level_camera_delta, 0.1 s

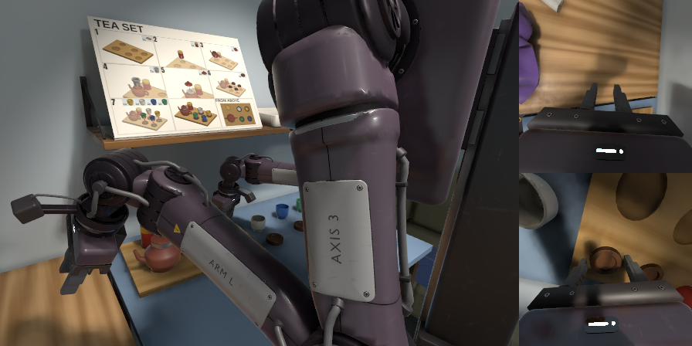R -105 472 869, -15 99 8, -45 0 -89, 68. L -289 312 383, -51 86 7, -50 -36 79, 30. Base. Camera 502, 1 31 95, 100 -5 0

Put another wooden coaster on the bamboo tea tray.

R501487499500500500500 L500500500
